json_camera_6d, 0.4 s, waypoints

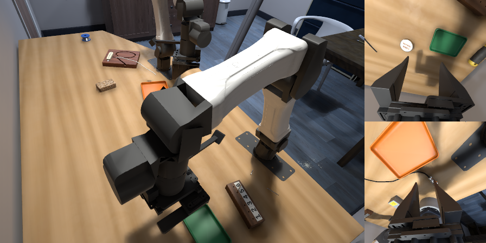R -31 -188 842, -6 77 64, 8 -63 77, 38. L 4 152 461, -9 70 71, 58 61 -54, 75. Camera 542, 8 -70 -70
{"right": {"position": [-0.031, -0.188, 0.842], "rotation": [-0.995, -0.100, 0.021, 0.079, -0.631, 0.772], "gripper": 0.038}, "left": {"position": [0.004, 0.152, 0.461], "rotation": [0.811, -0.363, 0.459, 0.579, 0.614, -0.536], "gripper": 0.075}}

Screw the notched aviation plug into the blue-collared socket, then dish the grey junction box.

{"right": {"position": [0.001, -0.181, 0.885], "rotation": [-0.925, 0.215, -0.313, -0.379, -0.589, 0.714], "gripper": 0.038}, "left": {"position": [0.004, 0.152, 0.461], "rotation": [0.811, -0.363, 0.459, 0.579, 0.614, -0.536], "gripper": 0.075}}
